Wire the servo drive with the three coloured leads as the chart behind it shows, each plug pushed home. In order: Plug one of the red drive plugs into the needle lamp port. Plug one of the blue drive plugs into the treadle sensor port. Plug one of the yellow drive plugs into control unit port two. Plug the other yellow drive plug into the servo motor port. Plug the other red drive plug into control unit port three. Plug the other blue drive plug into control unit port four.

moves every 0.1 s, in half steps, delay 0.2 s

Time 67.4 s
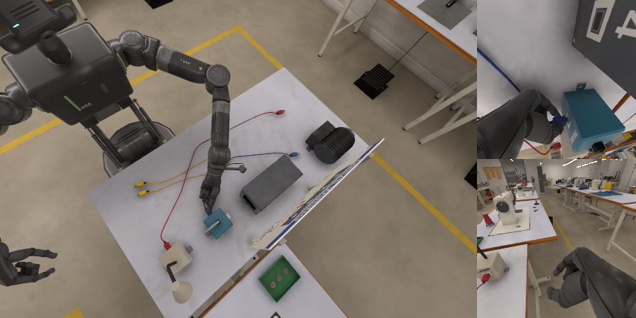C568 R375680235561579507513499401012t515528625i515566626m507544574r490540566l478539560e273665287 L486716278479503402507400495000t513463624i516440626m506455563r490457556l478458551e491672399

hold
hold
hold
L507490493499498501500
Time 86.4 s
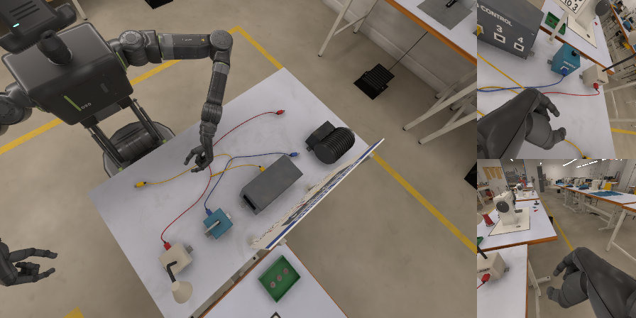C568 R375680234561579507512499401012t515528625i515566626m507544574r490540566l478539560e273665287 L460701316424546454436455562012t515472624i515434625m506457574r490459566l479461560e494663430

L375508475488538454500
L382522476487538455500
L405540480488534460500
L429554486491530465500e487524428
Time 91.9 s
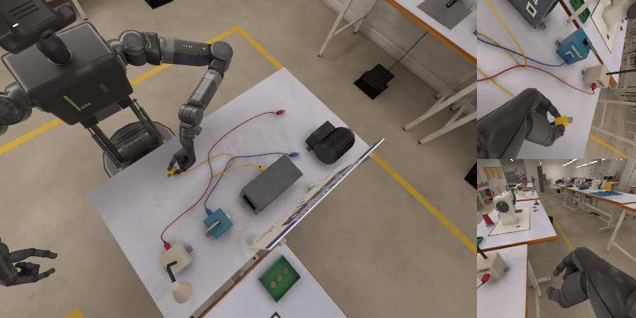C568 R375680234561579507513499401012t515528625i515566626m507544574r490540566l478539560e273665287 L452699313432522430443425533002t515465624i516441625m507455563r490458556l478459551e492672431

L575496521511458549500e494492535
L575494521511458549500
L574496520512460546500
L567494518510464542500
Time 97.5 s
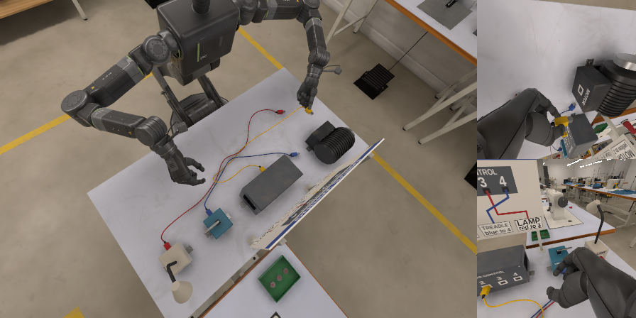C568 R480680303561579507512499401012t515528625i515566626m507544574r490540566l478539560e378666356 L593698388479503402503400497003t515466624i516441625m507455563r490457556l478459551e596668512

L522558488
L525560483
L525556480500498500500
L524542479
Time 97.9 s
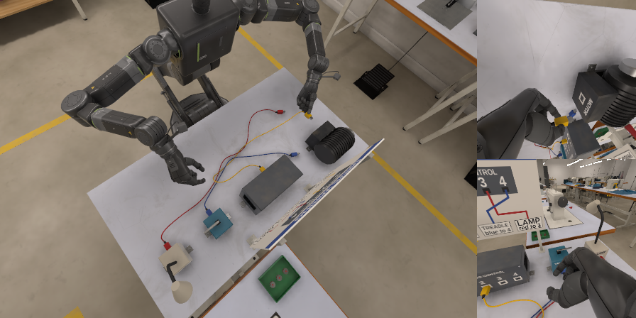C568 R480680303561579507512499401012t515528625i515566626m507544574r490540566l478539560e378666356 L597708386479503402503400497003t515466624i516441625m507455563r490457556l478459551e596673508

L518528481
L512510486
L506502492
hold
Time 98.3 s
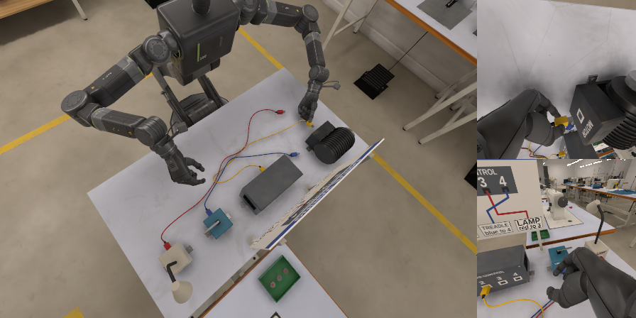C568 R480680303561579507512499401012t515528625i515566626m507544574r490540566l478539560e378666356 L601716381480502402503400497003t515466624i516441625m507455563r490457556l478459551e596677503

L503496500
hold
L501498499
L500498500
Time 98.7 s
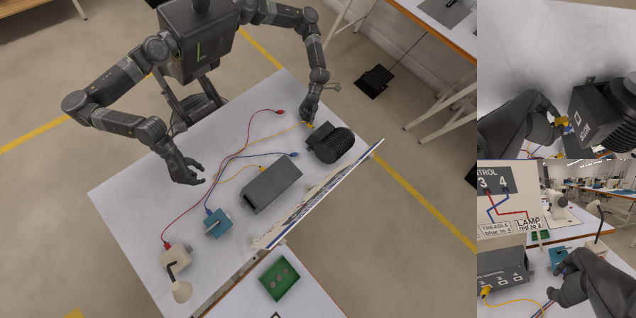C568 R479680303561579507512499401012t515528625i515566626m507544574r490540566l478539560e378666356 L602716380480503402503400497003t515466624i516441625m507455563r490457556l478459551e596677502

hold
hold
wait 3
L503498497501504499500
L506498495500506497500t502487496
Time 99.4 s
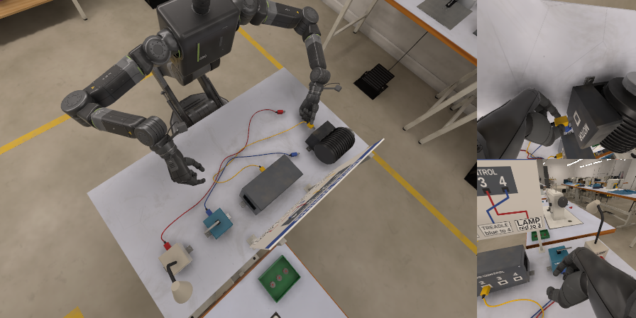C568 R479680303561579507512499401012t515528625i515566626m507544574r490540566l478539560e378666356 L602716380480503402503400497003t515466624i516441625m507455563r490457556l478459551e596677502

L507496493500506497500
L506498495
L506498495
L506498495
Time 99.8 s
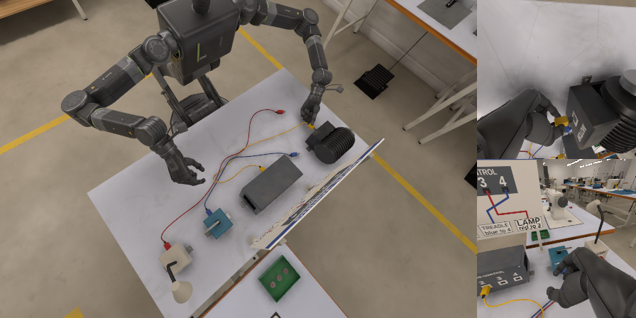C568 R480680303561579507512499401012t515528625i515566626m507544574r490540566l478539560e378666356 L603716379476504403502400496003t516466624i516441625m507455563r490457556l478459551e597678500

L506496495
L505494493500500503500
L504496496
hold
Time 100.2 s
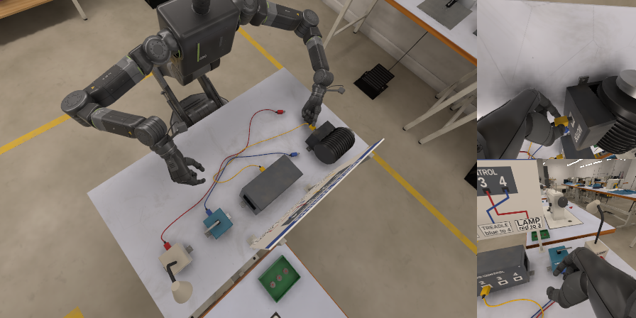C568 R479680303561579507512499401012t515528625i515566626m507544574r490540566l478539560e378666356 L604716377476504403502400496003t515466624i516441625m507455563r490457556l478459551e597678498

hold
hold
hold
L504496496t504478492i504523490m500500501
L506496492t506467484i507533482
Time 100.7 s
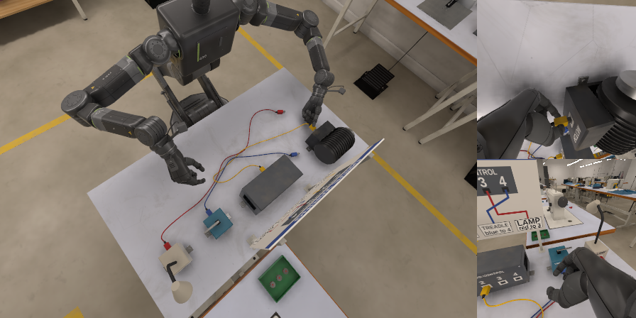C568 R479680303561579507512499401012t515528625i515566626m507544574r490540566l478539560e378666356 L605716377476504403503400496002t515465624i516441625m507455563r490457556l478459551e597678498

L508494490499498501500i507534481
L506494492t506467484i506535481m500500499
L505494493500498503500
L506492492
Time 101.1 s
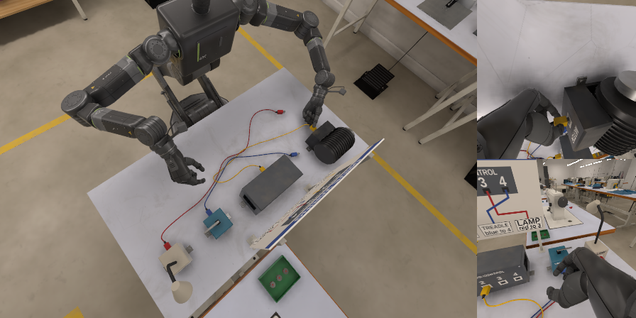C568 R479680303561579507512499401012t515528625i515566626m507544574r490540566l478539560e378666356 L605716376476503403504400496001t514464624i516441625m507455564r490457556l478459551e597679497

hold
hold
hold
L506492492499500501500
L508490490
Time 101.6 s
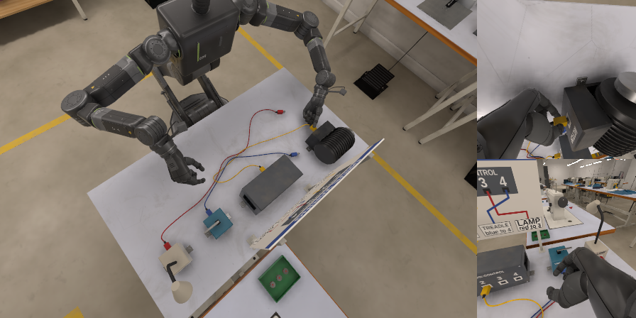C568 R479680303561579507512499401012t515528625i515566626m507544574r490540566l478539560e378666356 L606716376477504403505400495001t514464623i516441625m507455563r490457556l478459551e597679496

L508488488500498503500
L509488486
L509488486499498501500
L511488485497498503500t509469485
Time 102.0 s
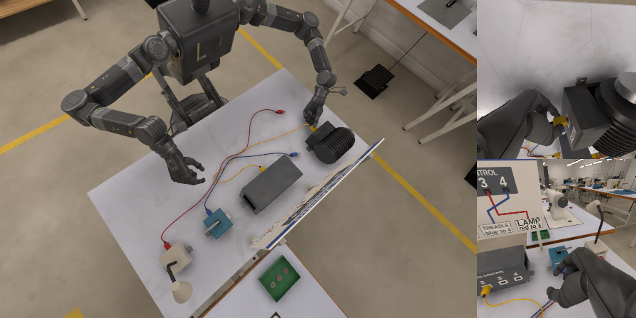C568 R479680303561579507512499401012t515528625i515566626m507544574r490540566l478539560e378666356 L606716376476505403507400494001t513463623i516440626m507455563r490457556l478459551e597679495

hold
hold
hold
R513502515 L505494493496498496500t506476490i505528487
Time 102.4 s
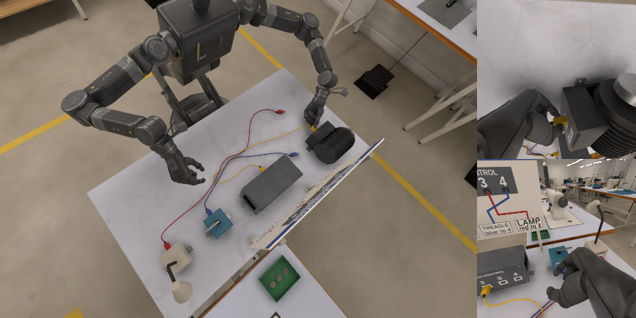C568 R479680303561579507512499401012t515528625i515566626m507544574r490540566l478539560e378666356 L606716375476504403509401493001t514463623i516440626m507455563r490457556l478459551e597679494

R528508534500498500500 L503496497495500491500t502492497i501510497
R547512555500496500500 L501498499496500490500t500501500i500499500
R557516569501496501500 L500500500t500501500
R572518586500494500500 L500500500499500496500t500501500i500499500
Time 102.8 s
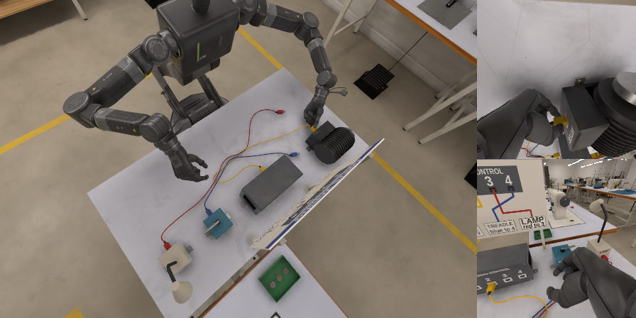C568 R484682309561579507513499401012t515528625i515566626m507544574r490540566l478539560e380668355 L606716375476504403504400495002t514465623i515439626m507455563r490457556l478459551e597679495

R576520593500494500500 L500502503t500502500i499498500
R579520599501494499500 L498500504499500499500t500505500i499495500m500500502r500501501l500501501
R579518599503494500500 L500500508t502506500r500500503l501502503
R580520597501492501500e601546468 L503496524499500499500i500498499m500501507r500502506l501502505e500488521
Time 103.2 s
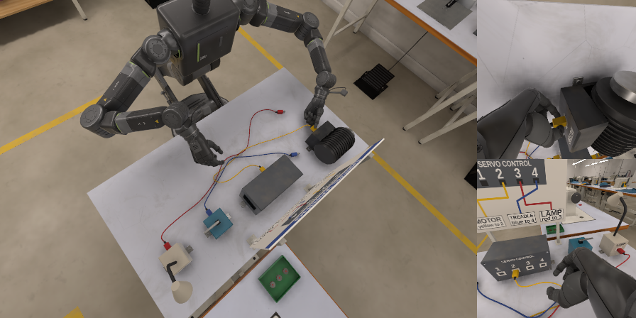C568 R500686327561579510517500401012t515528625i515566626m507544574r490540566l478539560e392678348 L607716375476504403502400496008t513468624i515436626m507455563r490457556l478459551e597679496

R579520596500492500500e607542476 L509490543500500497500m500501504r500501503l500501503
R579520599500494500500e614542483 L513476559502506487500t500500501m500501507r500503504l500500502
R579520599500494500500e624540491 L512466564504512475500m499500505r500502504l500500502
R579520596500494500500e626536499 L510452559506520459500m499500505
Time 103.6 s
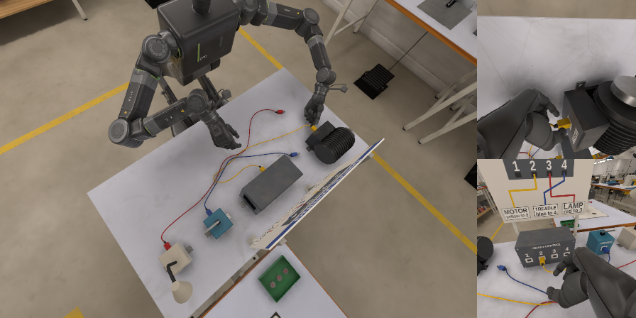C568 R516691347560579514521501402012t515528625i515566626m507544574r490540566l478539560e414688343 L608715383475505403499400495012t515473624i515434625m507457569r490459561l478461555e597676502

R579522596501492501500e625534511 L506444548508526449500
R577520595503494500500e622528519 L505438544510530442500r500499501l501500502
R579520596501494499500e620524529 L503440545510530440500r500499501
R579520596500494500500e616520536 L503446551510530440500
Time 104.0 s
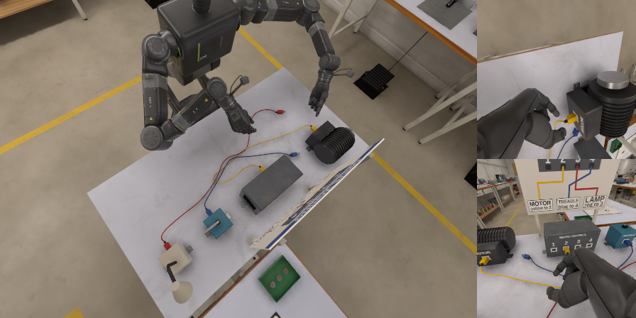C568 R533695366559579517526501403012t515528625i515566626m507544574r490540566l478539560e440694344 L610705394464520409465406493012t515472625i515434625m506457574r490461565l478461558e596668511

R577522595500494500500e608516542 L502448552509530441500l500500501
R573532593500494500500e594518547 L501452555510530442500
R569544588501494499500e579522552 L500452557509530441500
R557554569501494499500e552526545 L500454557509530441500
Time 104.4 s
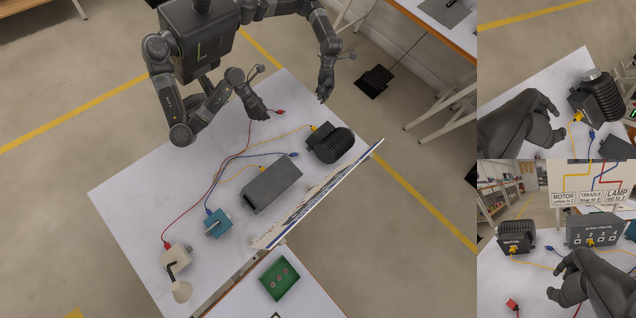C568 R550701386558579519530502405012t515528625i515566626m507544574r490540566l478539560e462698353 L611696405459543420429430499012t515472625i515434625m506457574r490460566l479461559e593663520

R543562550501494499500e528528537 L498456558509530441500
R525556528 L497458556510528442500
R516544515 L497458556510528442500
R508526506 L497462551510526448500
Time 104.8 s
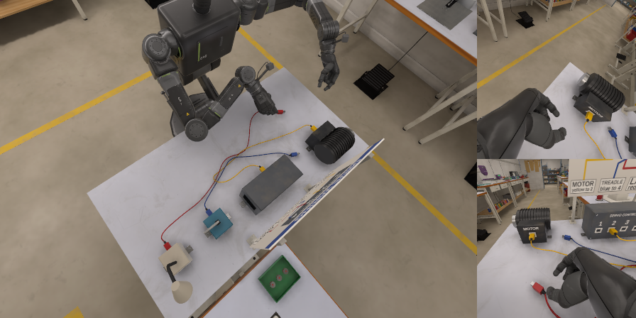C568 R560713398557579522533502406012t515528625i515566626m507544574r490540566l478539560e469703361 L612688418466564431408464513012t515472625i515434625m506457574r490460566l479461559e588659531

R504512502 L498466545507524454500
R500502500 L497474535505518466500
R499500501 L499480525504514475500
L498488513
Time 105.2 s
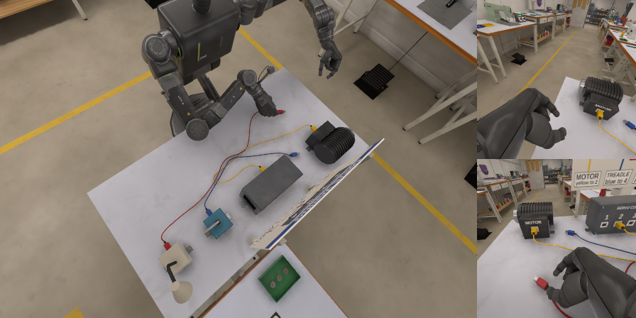C568 R561717398558579522533502406012t515528625i515566626m507544574r490540566l478539560e469705362 L612682427478577440404495528012t515472625i515434625m506457574r490460566l479461559e581657540

hold
R499498499 L497498500500500500500
hold
hold
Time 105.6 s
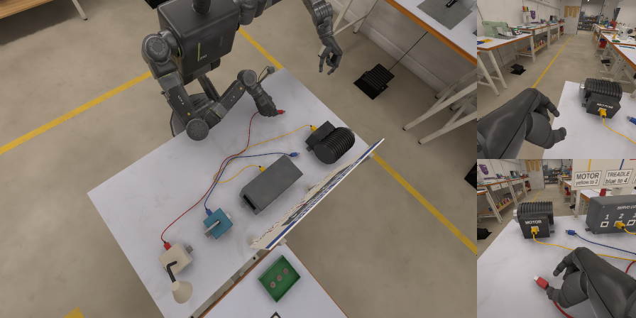C568 R561717398558579522533502406012t515528625i515566626m507544574r490540566l478539560e469705362 L612681429481579441405500531012t515472625i515434625m506457574r490460566l479461559e580656541

hold
hold
hold
L496496498
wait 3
R496496504500508500500
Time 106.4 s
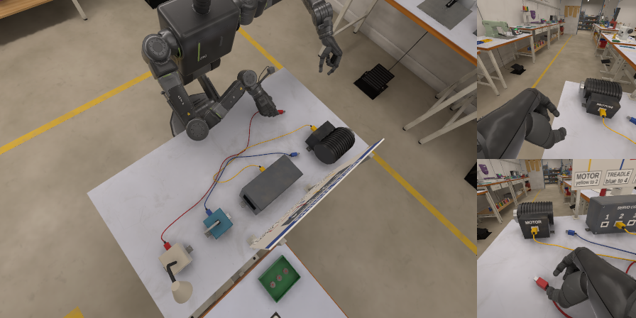C568 R561717398558579522533502406012t515528625i515566626m507544574r490540566l478539560e469705362 L612681429481579441405500531012t515472625i515434625m506457574r490460566l479461559e580656541

R495494507500516500500
R495494512500524500500
R494494511500530500500e537502532
R495494510500526500500
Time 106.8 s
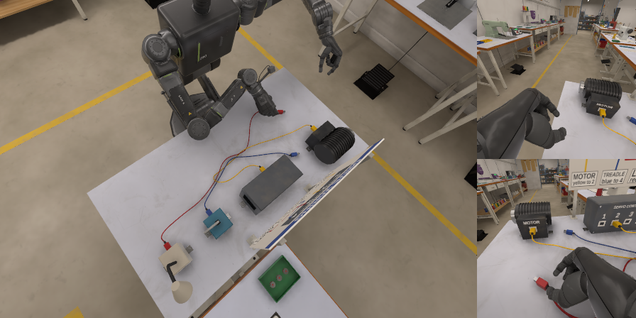C568 R561716399559579518526502404012t515528625i515566626m507544574r490540566l478539560e473706365 L612681429481579441405500531012t515472625i515434625m506457574r490460566l479461559e580656541

R495492507500520500500
R496496504500512500500
hold
hold
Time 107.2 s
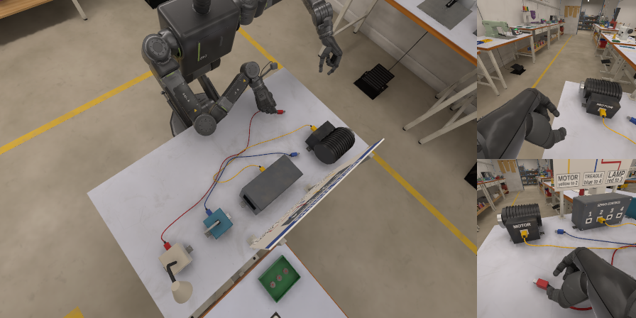C568 R561715400561579508510503401012t515528625i515566626m507544574r490540566l478539560e478707370 L612681429481579441405500531012t515472625i515434625m506457574r490460566l479461559e580656541

hold
Re505488493
Re509470481
Re513456472
Re514454474
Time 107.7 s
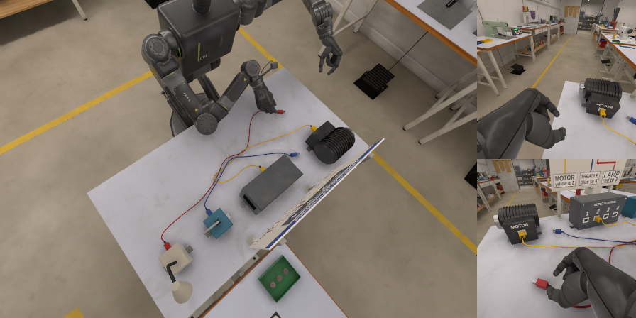C568 R560716401561579507509502400012t515528625i515566626m507544574r490540566l478539560e478706370 L612681429481579441405500531012t515472625i515434625m506457574r490460566l479461559e580656541

hold
hold
hold
R507508502
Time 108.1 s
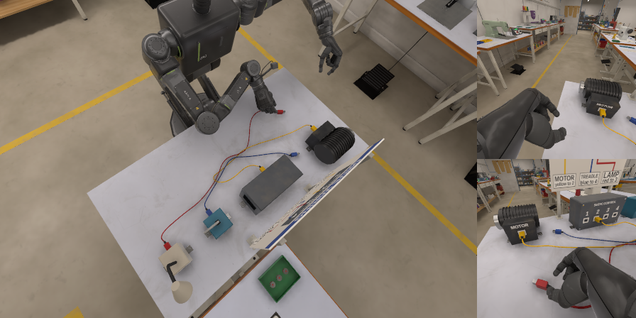C568 R561716400561579507509502400012t515528625i515566626m507544574r490540566l478539560e480698365 L612681429481579441405500531012t515472625i515434625m506457574r490460566l479461559e580656541

R517520501e507500507
R524530503500498500500e508502509
R525532504e508506512
R522530504
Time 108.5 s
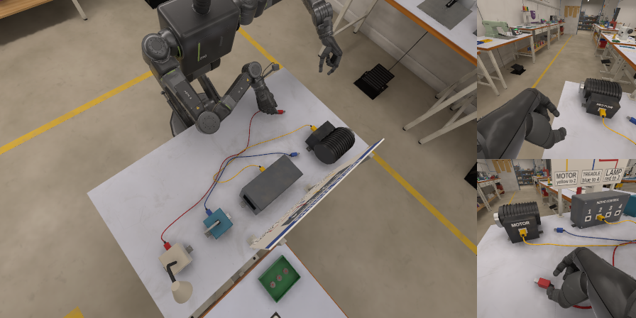C568 R564719401561579507509502400012t515528625i515566626m507544574r490540566l478539560e481699366 L612681429481579441405500531012t515472625i515434625m506457574r490460566l479461559e580656541

R515520502
R506508500
R500502500
hold
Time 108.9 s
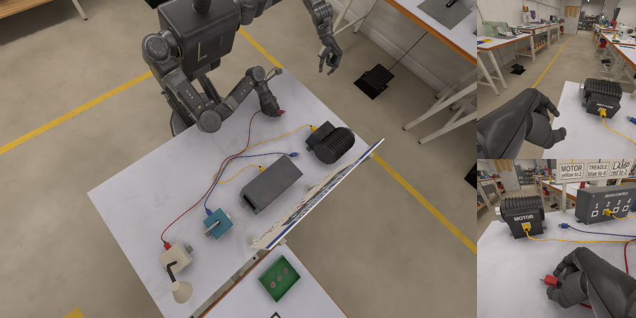C568 R568724401561579508510502400012t515528625i515566626m507544574r490540566l478539560e482700368 L612681429481579441405500531012t515472625i515434625m506457574r490460566l479461559e580656541

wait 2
Rt500506500i500494500
hold
Rt500506500i500494500
Rt500505500i501494500
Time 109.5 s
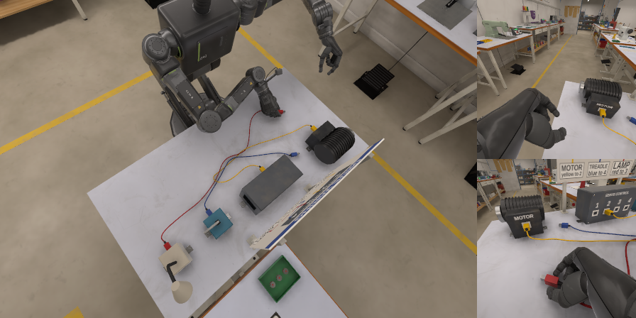C568 R568725401561579508510502400008t515530625i515563626m507544574r490540566l478539560e481700368 L612681429481579441405500531012t515472625i515434625m506457574r490460566l479461559e580656541

Rt500503499i500496499
Rt501508497i502491497m500500498r500500498l501500499
Rt501513495i502487495m500500497r500500497l501500497
Rt501515495i502486495m500500497
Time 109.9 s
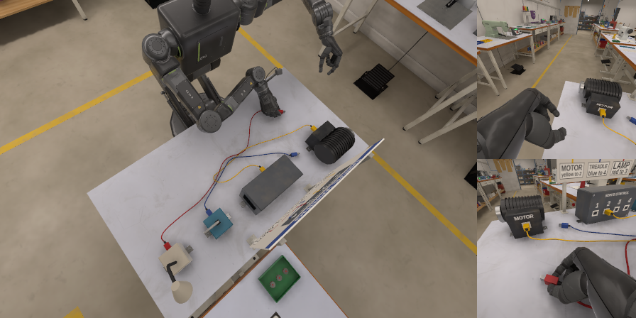C568 R568725401561579508510502400004t515533625i515560626m507544574r490540566l478539560e481700368 L612681429481579441405500531012t515472625i515434625m506457574r490460566l479461559e580656541

Rt501515495i502486495m500500497r500500497l501500497
Rm500500497r500500497
Rm500500497l500500498
Rm500500497r500500497l500500498
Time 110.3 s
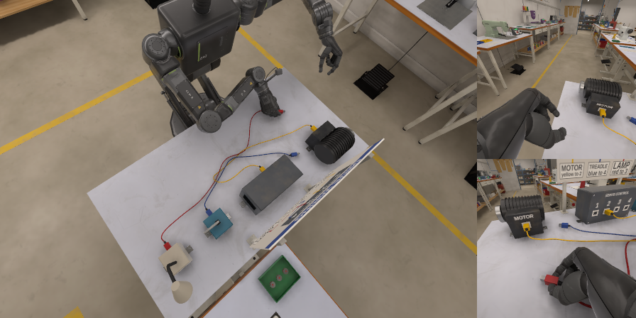C568 R568725401561579508510502400002t515534624i516559626m507544570r490540562l479539556e481700368 L612681429481579441405500531012t515472625i515434625m506457574r490460566l479461559e580656541

hold
Rt502515496m500500497r500501497l500501498
R499496501e510478493
Rm500500497r500501498l500501498e516456485
Re518446481
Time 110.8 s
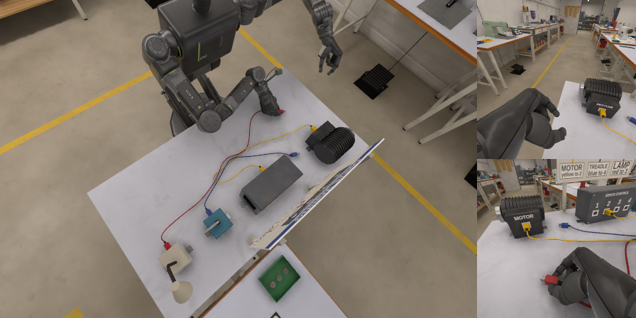C568 R568725401561579508510502400002t515534624i516559626m507544566r490541559l479540553e481700368 L612681429481579441405500531012t515472625i515434625m506457574r490460566l479461559e580656541

Rm500501498r500501498l500501499e516456485
hold
R497498500
Rr499501499
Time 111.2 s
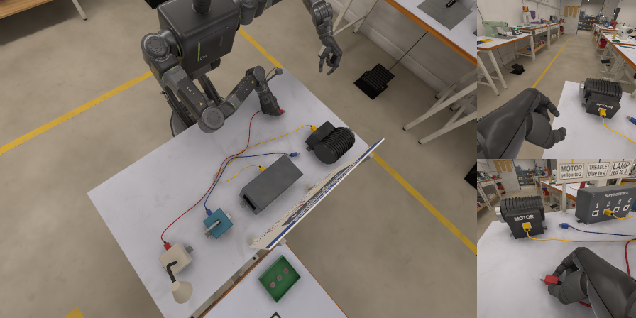C568 R568725401561579508509502400003t515534625i516559626m507545563r490542556l478541551e485691364 L612681429481579441405500531012t515472625i515434625m506457574r490460566l479461559e580656541

hold
hold
R496476498
R493450493506504497500e502480493
R487422480520510493500e490480480
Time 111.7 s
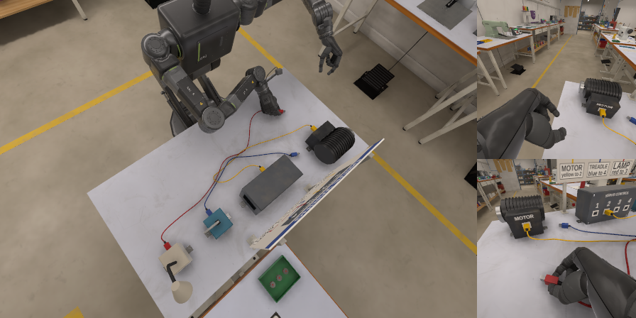C568 R568723401561579508510502400003t515534625i516559626m507545563r490543556l478542551e485690364 L612681429481579441405500531012t515472625i515434625m506457574r490460566l479461559e580656541

R476408462536518486500e470490467
R459412434546524483500e441504453 L497498500
R445430412551528481500e416516446
R435458395552528480500e389532446
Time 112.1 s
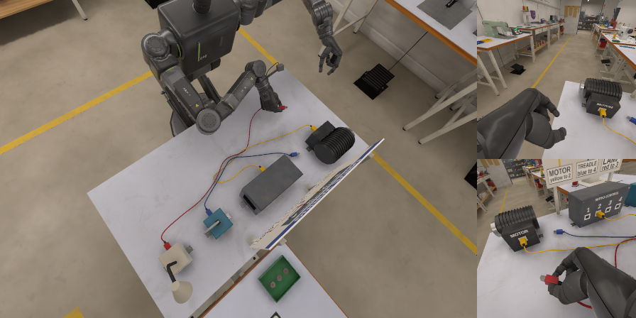C568 R565708396567573515502519402003t515534625i516559626m507545563r490543556l478542551e482688360 L612681429480579441405500531012t515472625i515434625m506457574r490460566l479461559e580656541

R429482386553528479500e371542455
R429496383553528479500e363542468
R428502382552528480500e362536479
R427504383552528480500e366528489
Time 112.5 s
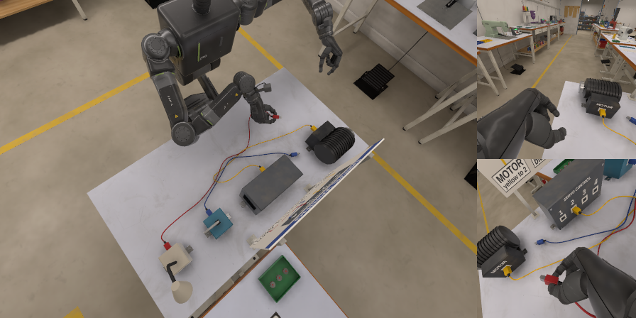C568 R552701375580555524488554417003t515534625i516559626m507545563r490543556l478542551e460693349 L612681429481579441405500531012t515472625i515434625m506457574r490460566l479461559e580656541

R428502384552528480500e373520499
R429502386552528480500e384512505
R429504386552528480500
R429516386553528479500
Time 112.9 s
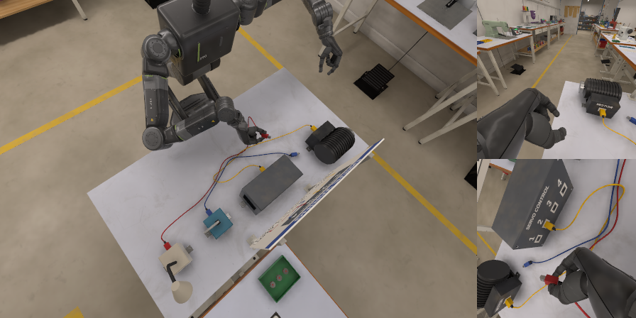C568 R537700348593530523485585450003t515534625i516559626m507545563r490543556l478542551e427700347 L612681429481579441405500531012t515472625i515434625m506457574r490460566l479461559e580656541

R436530393552528480500
R451554410548526481500
R471568429542522484500
R493562447530516489500
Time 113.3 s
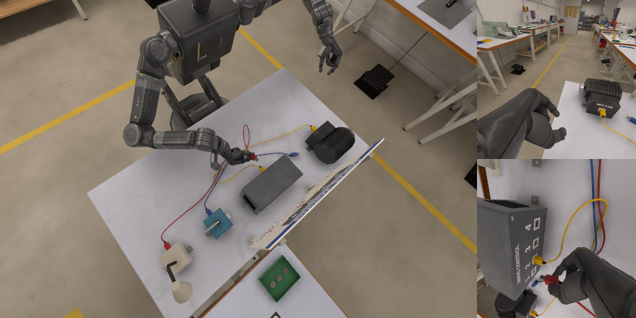C568 R524706326599510512492599487003t515534625i516559626m507545563r490543556l478542551e411703352 L612681429481579441405500531012t515472625i515434625m506457574r490460566l479461559e580656541

R509540462517510492500i503484495r500501500
R512518478507506496500
R509506489
Rt502516495i502483494
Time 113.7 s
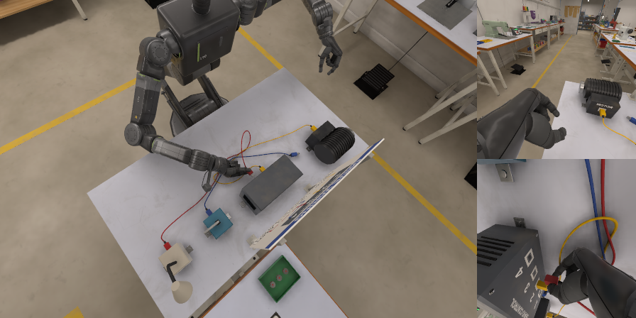C568 R525715317600502504497600503003t515534625i516559626m507545563r490543556l478542551e413707354 L612681429481579441405500531012t515472625i515434625m506457574r490460566l479461559e580656541

R501498499
hold
R499498499
hold
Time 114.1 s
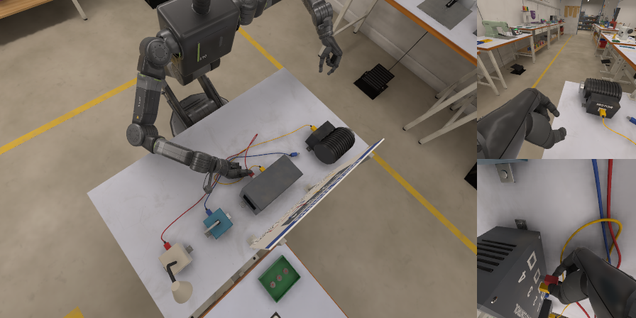C568 R526715316600503504497600503003t515534625i516559626m507545563r490543556l478542551e414707354 L612681429481579441405500531012t515472625i515434625m506457574r490460566l479461559e580656541

hold
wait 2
R499500499500502500500
R499502499500504500500
R500502497
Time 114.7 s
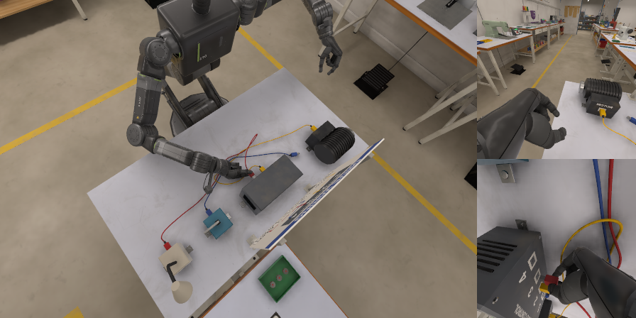C568 R526716316600503504497600503003t515534625i516559626m507545563r490543556l478542551e414707354 L612681429481579441405500531012t515472625i515434625m506457574r490460566l479461559e580656541

R502498496
R505496493
R505498493
R505498493
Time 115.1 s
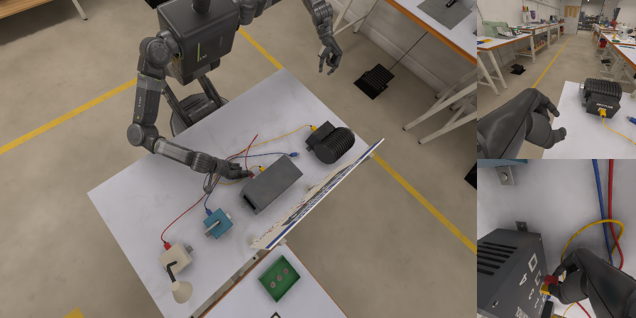C568 R526716315600503502497600503003t515534625i516559626m507545563r490543556l478542551e414708354 L612681429481579441405500531012t515472625i515434625m506457574r490460566l479461559e580656541

R505496493503500500500
hold
hold
hold
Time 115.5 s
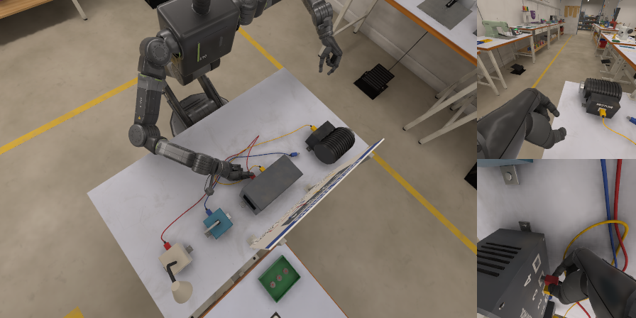C568 R527716314600503502497600504002t514534625i516559626m507545563r490543556l478542551e416707353 L612681429481579441405500531012t515472625i515434625m506457574r490460566l479461559e580656541

hold
R503496494t504525490i505475489r500500501
R506496492t505536482i507464480
R508496490t506537482i508464480
R506494492501500499500r500500499
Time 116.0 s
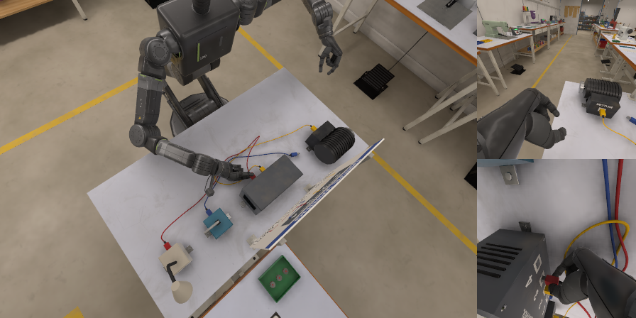C568 R527716314600503502497600504002t514535624i516559626m507545563r490543556l478542551e416707353 L612681429481579441405500531012t515472625i515434625m506457574r490460566l479461559e580656541

R505492493i508463479
R506492492501502499500
R506494492500502497500
hold
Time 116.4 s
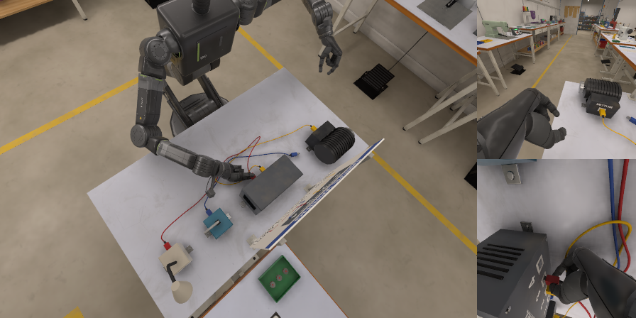C568 R528716313600503503497600505001t513536624i516559626m507545563r490543556l478541551e418707353 L612681429481579441405500531012t515472625i515434625m506457574r490460566l479461559e580656541

hold
R506490492501500499500
R508490490
R509488489503502500500
